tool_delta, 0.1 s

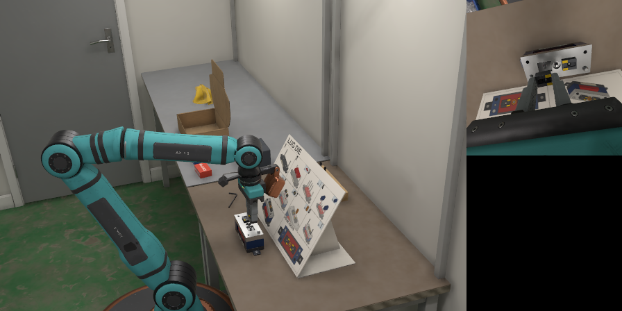R -4 994 1518, 0 100 0, -32 0 95, 27. Base. Camera 1108, -3 46 89, 100 6 0

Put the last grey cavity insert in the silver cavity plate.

R508503517500500506473 B500500500
